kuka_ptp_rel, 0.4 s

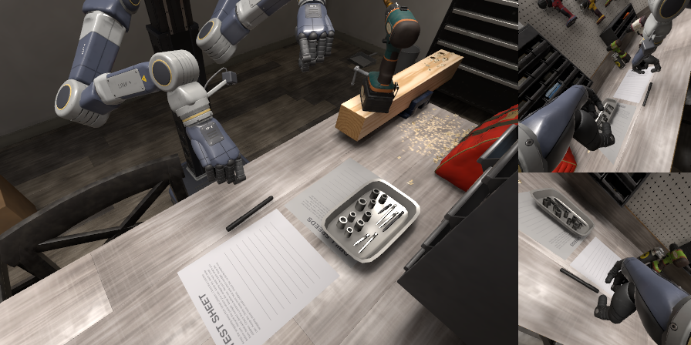R joints 47 56 -65 94 37 -80 28, 573 -228 130, 0 -1 -100, 100 3 0, 14, tips 17 26 106, 17 67 106, 6 43 74, -10 40 66, -21 39 59. L joints -53 67 57 105 -20 -103 -56, 526 31 271, 21 -15 -97, -74 62 -26, 14, tips 17 -26 106, 17 -67 107, 6 -43 74, -10 -41 66, -22 -39 59. Torso joints 599. Camera 917 -413 573, -52 42 -75, 62 78 0

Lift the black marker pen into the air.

R: PTP_REL {A1 -8.47, A2 -2.28, A3 -3.09, A4 -10.33, A5 -5.16, A6 8.40, A7 3.75}
R: GRIP(17.2)
R: SET_thumb({thumb_x 0.1, thumb_y -1.9, thumb_z 1.0})
R: SET_index({index_x -0.4, index_y 2.9, index_z 1.7})
R: SET_middle({middle_x 0.0, middle_y 0.5, middle_z 1.1})
R: SET_ring({ring_x 0.1, ring_y -1.3, ring_z -0.1})
R: SET_little({little_x 1.0, little_y -0.2, little_z 0.0})
L: PTP_REL {A1 2.24, A2 0.23, A3 1.78, A4 -2.45, A5 8.95, A6 -3.22, A7 -8.35}
L: GRIP(17.3)
L: SET_thumb({thumb_x -0.1, thumb_y 2.8, thumb_z 1.0})
L: SET_index({index_x -0.4, index_y -2.8, index_z 1.3})
L: SET_ring({ring_x 0.1, ring_y 1.2, ring_z -0.1})
L: SET_little({little_x -0.3, little_y 0.0, little_z 1.3})
